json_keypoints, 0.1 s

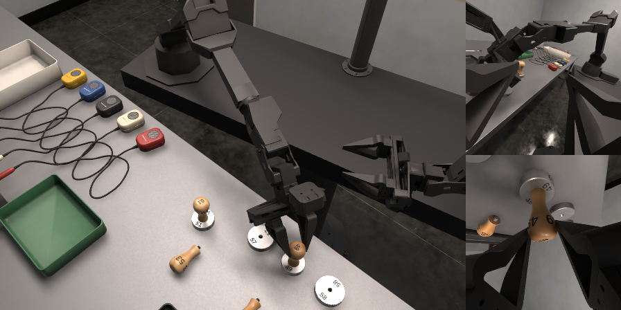R 444 114 71, 41 55 -73, -83 56 -5, 33. L 283 129 179, 35 -94 0, -94 -35 0, 66. Camera 796 194 756, -54 -35 -76, -53 85 -1
{"right": {"points": [394.4, 48.1, 158.6, 466.1, 99.1, 72.8, 422.1, 128.8, 70.1]}, "left": {"points": [240.7, 241.7, 179.0, 242.6, 114.3, 178.8, 322.7, 144.3, 178.7]}}

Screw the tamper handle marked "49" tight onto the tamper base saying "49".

{"right": {"points": [394.4, 48.1, 158.6, 475.6, 92.6, 73.4, 412.5, 135.2, 69.5]}, "left": {"points": [240.8, 241.5, 179.0, 242.9, 114.1, 178.8, 322.9, 144.1, 178.7]}}
